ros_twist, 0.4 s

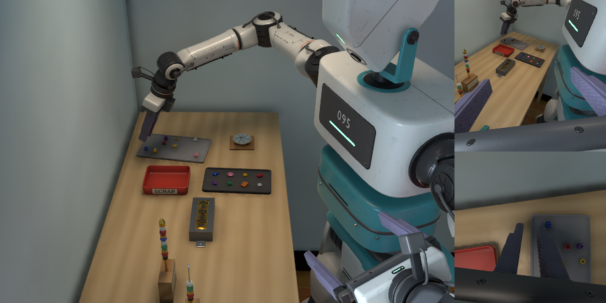R 444 -604 914, 30 -23 -93, -61 -79 0, 23. L 279 258 1180, -6 -95 -32, -96 -4 29, 128. Base. Camera 677 799 1780, -28 -79 -55, -94 34 -1

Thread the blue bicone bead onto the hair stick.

right_twist: {linear: {x: -0.004, y: -0.110, z: -0.089}, angular: {x: -0.01, y: 0.00, z: -0.03}}
right_gripper: {position: 0.023}
left_twist: {linear: {x: 0.000, y: 0.000, z: 0.000}, angular: {x: 0.00, y: 0.00, z: 0.00}}
left_gripper: {position: 0.128}
cmd_vel: {linear: {x: 0.000, y: 0.000}, angular: {z: 0.000}}
